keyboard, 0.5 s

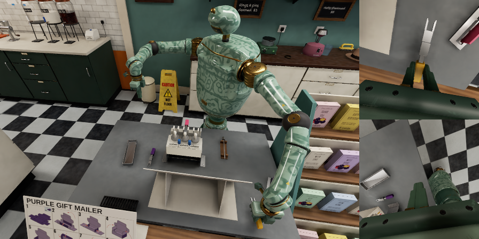R -253 614 937, 1 100 0, 24 0 97, 0. L 350 816 280, -1 100 0, 100 1 -6, 19. Base. Camera 858, 0 66 76, 100 -1 0

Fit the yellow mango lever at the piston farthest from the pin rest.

L> r86 s1 e1 x9
